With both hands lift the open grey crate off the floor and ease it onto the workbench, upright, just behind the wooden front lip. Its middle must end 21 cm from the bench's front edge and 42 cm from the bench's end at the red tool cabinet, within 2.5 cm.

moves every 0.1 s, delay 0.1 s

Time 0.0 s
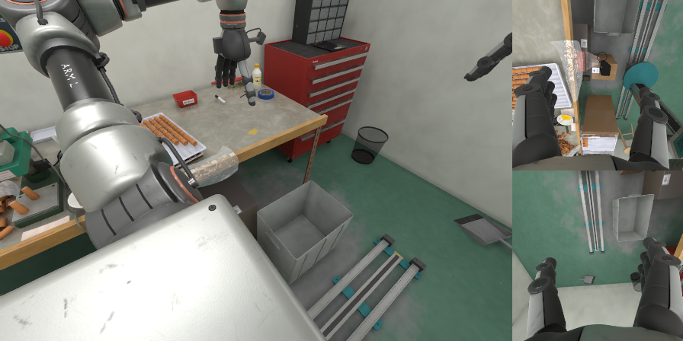C544 R600526322500600500444500583126t500425645i523574647m500574647r477574647e578500246 L486559395500600500556500417126t500576645i523426647m500426647r477426647e415514353 E556544

hold
E491501
E467502
E434504
E401507
E376509
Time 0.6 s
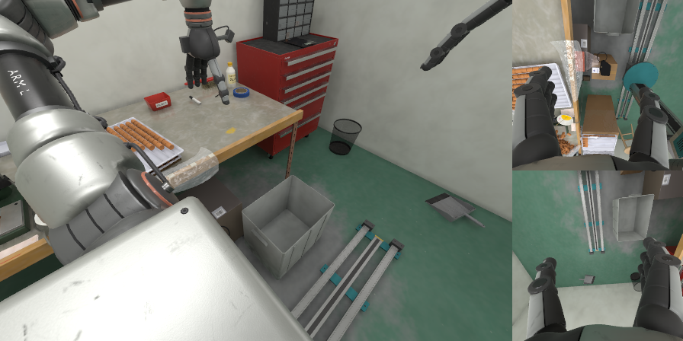C545 R576526343500600500427500568126t500425645i523574647m500574647r477574647e573500263 L449559387500600500573500432126t500576645i523426647m500426647r477426647e389514331 E543545

E364509
E366509
E382508
E412506
E448503
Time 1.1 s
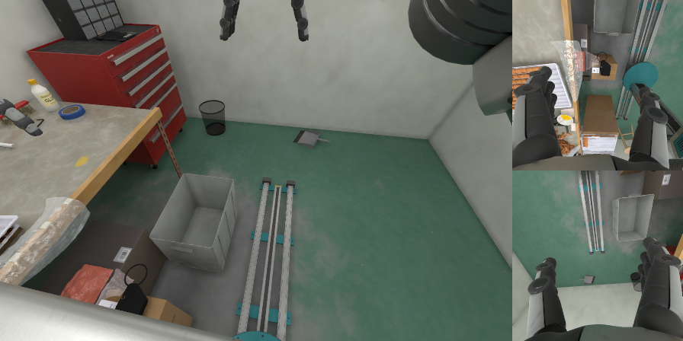C548 R490525366500600500400500508126t500425645i523574647m500574647r477574647e536499302 L362558322500600500600500492126t500576645i523426647m500426647r477426647e351513241 E505548

hold
hold
hold
hold
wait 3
Re503503504
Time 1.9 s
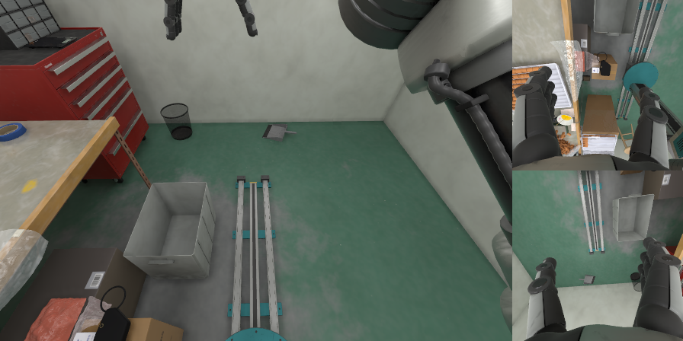C548 R479525365500600500400500499126t500425645i523574647m500574647r477574647e530499304 L355558310500600500600500500126t500576645i523426647m500426647r477426647e350513228 E500548

Re505507507
Re504508508
Re503509507
hold
hold
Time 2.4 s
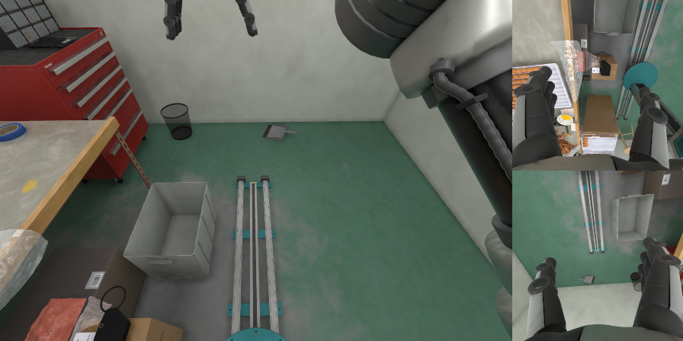C548 R479525365500600500400500499126t500425645i523574647m500574647r477574647e532503308 L355558310500600500600500500126t500576645i523426647m500426647r477426647e350513228 E500548

hold
B501500501
B503500505
B506500511
B511500518
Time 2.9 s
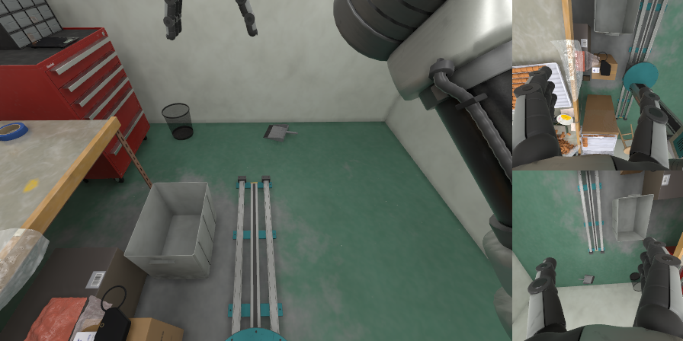C548 R479525365500600500400500499126t500425645i523574647m500574647r477574647e532503308 L355558310500600500600500500126t500576645i523426647m500426647r477426647e350513228 E500548

B516500525
B520500532
B524499538
B528498544
B533498550
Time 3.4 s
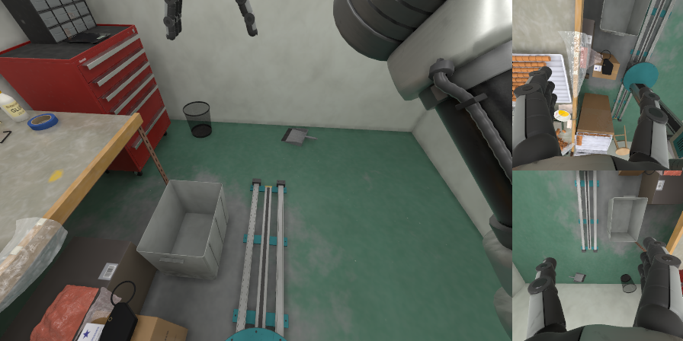C548 R479525365500600500400500499126t500425645i523574647m500574647r477574647e532503308 L355558310500600500600500501126t500576645i523426647m500426647r477426647e350513228 E500548

B538496555
B542493560
B546490565
B549487569
B553484572
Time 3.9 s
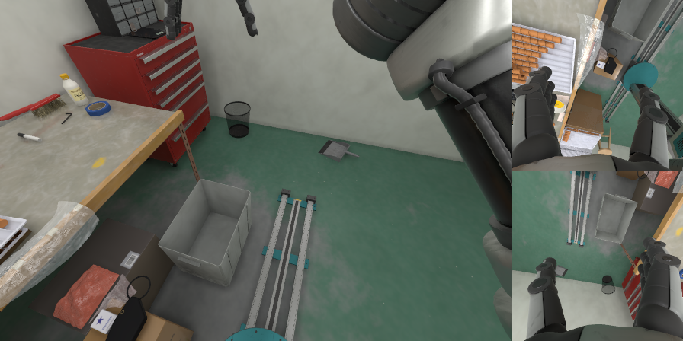C548 R479525365500600500400500499126t500425645i523574647m500574647r477574647e532503308 L355558310500600501600500501126t500576645i523426647m500426647r477426647e350513228 E500548

B555479576
B557474579
B558471581
B558466582
B557461584
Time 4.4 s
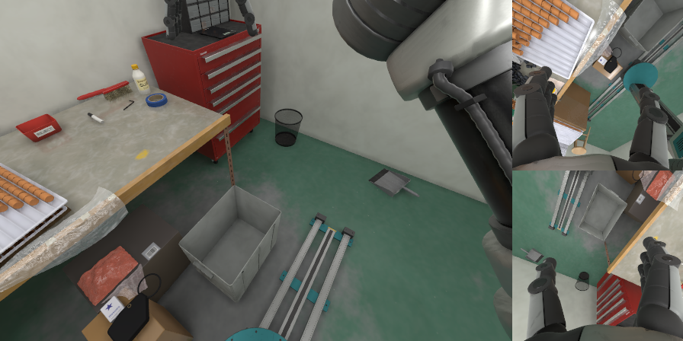C548 R479525365500600500400500499126t500425645i523574647m500574647r477574647e532503308 L355558310500600501600500501126t500576645i523426647m500426647r477426647e350513228 E500548

B555457584
B552454584
B549452584
B545449583
B539448581
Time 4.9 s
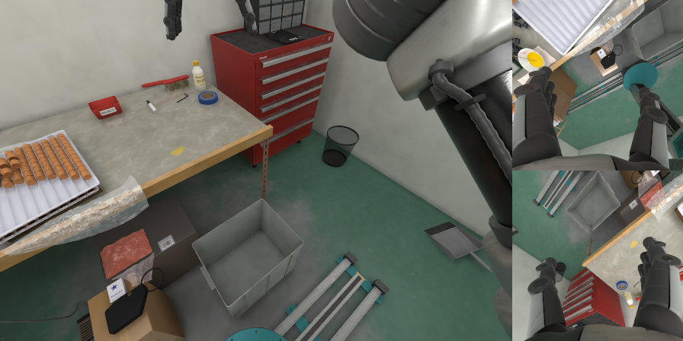C548 R479525365500600500400500499126t500425645i523574647m500574647r477574647e532503307 L355558310500600500600500501126t500576645i523426647m500426647r477426647e350513228 E500548

B535448579
B530449576
B525451573
B521454569
B516456565
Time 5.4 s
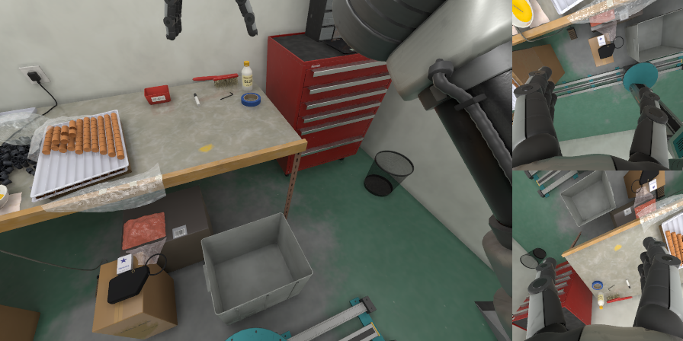C548 R479525365500600500400500499126t500425645i523574647m500574647r477574647e532503308 L355558310500600501600500501126t500576645i523426647m500426647r477426647e350513228 E500548

B512459560
B510463555
B507468550
B505472545
B503476538
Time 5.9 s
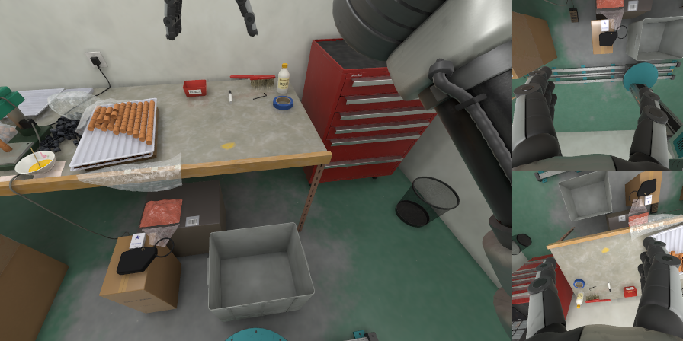C548 R479525365500600500400500499126t500425645i523574647m500574647r477574647e532503308 L355558310500600501600500501126t500576645i523426647m500426647r477426647e350513228 E500548

B502480532
B501485526
B500489519
B501493512
hold
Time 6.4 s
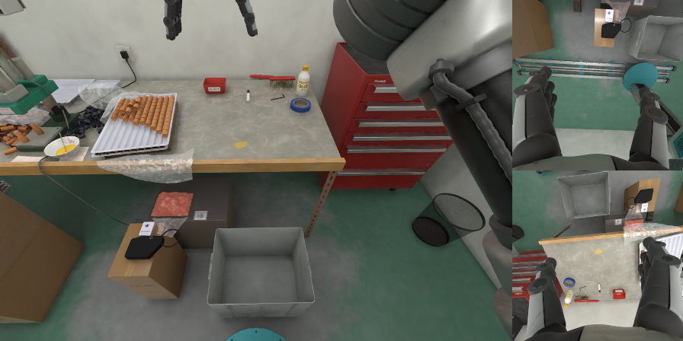C548 R479525365500600500400500499126t500425645i523574647m500574647r477574647e532503308 L355558310500600501600500501126t500576645i523426647m500426647r477426647e350513229 E500548

hold
hold
hold
hold
hold
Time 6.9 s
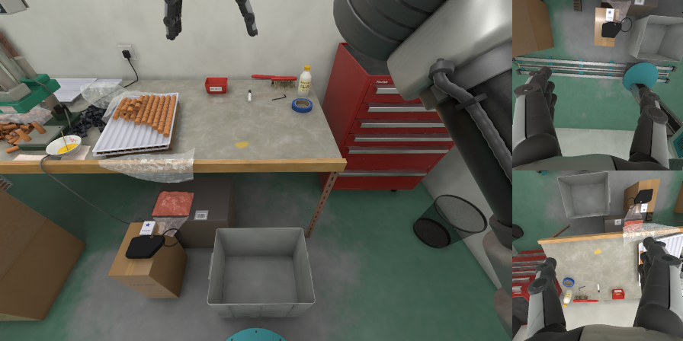C548 R479525365500600500400500499126t500425645i523574647m500574647r477574647e532503308 L355558310500600500600500500126t500576645i523426647m500426647r477426647e350513228 E500548

R503508502499502501500t500501500i500499500m500499500r500499500 L504506501498495498500t500498500i500502500m500502500r500502500
R505517503499503503500t500507500i500493500m500493500r500493500 L508514500496489496500t500493500i500507500m500507500r500507500
R509527504498505505500t500512500i500488500m500488500r500488500 L512522500494482494500t500488500i500512500m500512500r500512500
R512536504497508507500t500511500i500489500m500489500r500489500 L516528499492476493500t500489500i500511500m500511500r500511500
R515545502496510510500t500509499i500490499m500490499r500490499e559519521 L520536498489469491500t500490500i500511500m500511500r500511500
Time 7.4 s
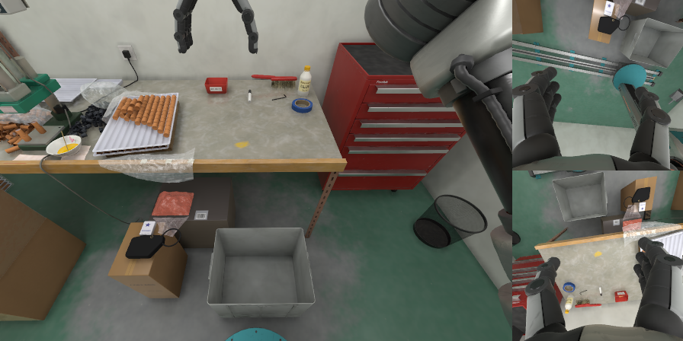C548 R482536366493600498400494508110t500435646i523563647m500563647r477563647e548507316 L360567310509599493596493526111t500566645i523437647m500437647r477437647e349515231 E500548

R518552499496512512500t500507499i500489499m500489499r500489499e566523519 L522542497486465489500t500493500i500511500m500511500r500511500
R520556497496514513500t500506500i500489500m500489500r500489500e567529515 L524545498484463488500t500494500i500511500m500511500r500511500
R521557496497515514500t500506500i500488500m500488500r500488500e566533510 L526545498483461488500t500494500i500511500m500511500r500511500
R521557495497515514500t500507500i500487500m500487500r500487500e562536505 L526545499482461489500t500493500i500511500m500511500r500511500
R521557494496515515500t500508500i500488500m500488500r500488500e560537499 L525544499481462489500t500492499i500511500m500511500r500511500
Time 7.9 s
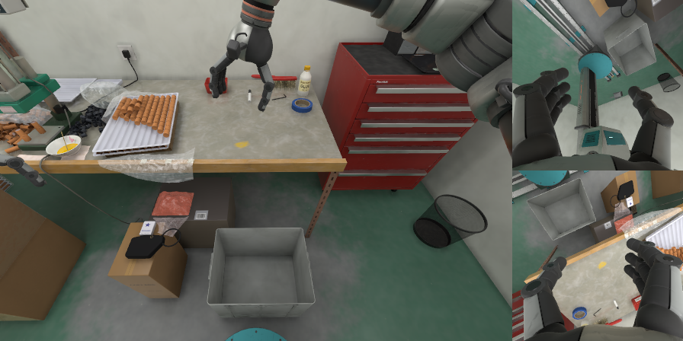C548 R492566365469595497410472533085t500443645i523546647m500546647r477546647e583522323 L374590309540590481553494584086t500557646i523453647m500453647r477453647e346523238 E500548

R521557494496516515500t500509500i500495500m500495500r500495500 L525544499479463490500t500491499i500505500m500505500r500505500
R521556493496517515500t500510500i500495500m500495500r500495500 L526543500478464490500t500491500i500505500m500505500r500505500
R521555492496517515500t500510500 L526543502477464490500t500490500i500504500m500504500r500504500
R521555492495517515500t500510499e544540484 L527543503476465490500t500490500
R521555491495517515500t500504500i500496500m500496500r500496500e540539481 L527543503475466490500t500496500i500503500m500503500r500503500
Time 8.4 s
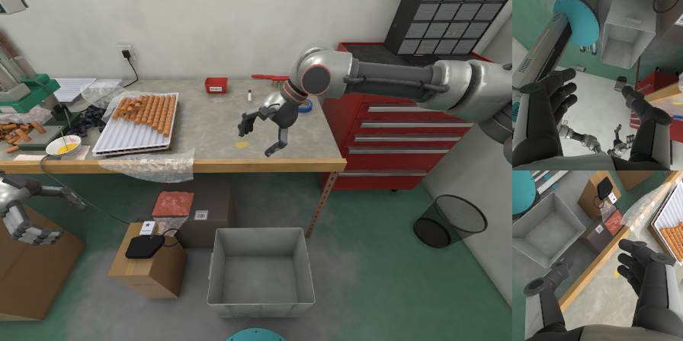C548 R502596361444583504436454561065t500455645i523538647m500538647r477538647e610544317 L389614309569571484491530595066t500544645i523461647m500461647r477461647e342540242 E500548

R521555490494518515500t500500499i500499500m500499500r500499500 L528543504474466490500t500500499i500501500m500501500r500501500
R522554490493518515500t500501500 L528542506473467491500t500497500
R522554490493518515500t500510499i500497500m500497500r500497500 L528542507472468491500t500491499i500504499m500504499r500504499
R522554489493518514500t500502500i500501500m500501500r500501500 L529542507472468490500t500498500i500500499m500500499r500500499
R523553488492518514500t500502500 L530541507472468490500t500499500
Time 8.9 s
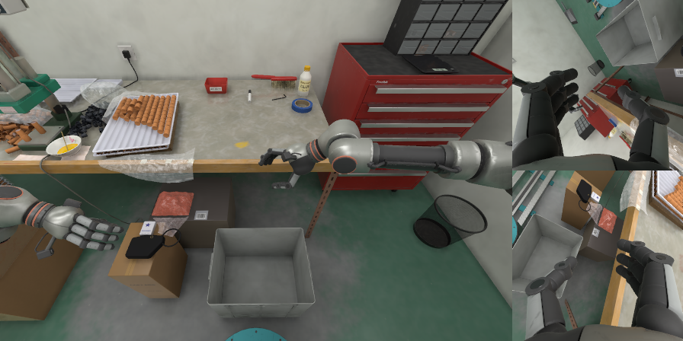C548 R514625356427566516474451583056t500462645i523536647m500536647r477536647e628568303 L405637313586551501454575547057t500538645i523464646m500464646r477464646e343568239 E500548

R523552488492518513500 L529541507472468490500i500498500m500498500r500498500
R523551488491518512500 L529540507473468489500
R523550487491518511500 L528539506473468489500
R523549487491518510500 L528539505473468488500
R523548486490519509500 L527538505473467488500
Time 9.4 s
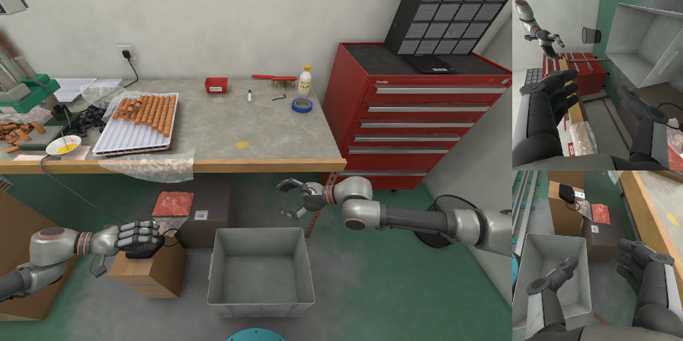C548 R526653349422554532514465593059t500461645i523538647m500538647r477538647e636593282 L421659317587540530467591476060t500539645i523462646m500462646r477462646e349589233 E500548

R523547486489519508500 L527538504473467487500
R523547485490519507500 L526536504474467487500
R522546485490520506500 L526536503475467487500
R522545484489521505500 L525535502475466486500
R522544484489521505500 L524534502475466486500
